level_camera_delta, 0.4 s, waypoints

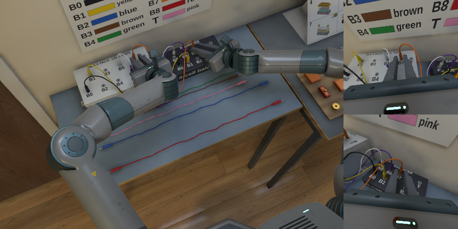R 74 1016 789, -59 51 62, 72 -1 69, 19. L -149 956 697, -43 50 75, 87 1 50, 19. Base. Camera 1101, -2 89 45, 100 3 0

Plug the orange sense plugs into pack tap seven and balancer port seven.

R582451434492477461500 L508450392459531514500 B500500500
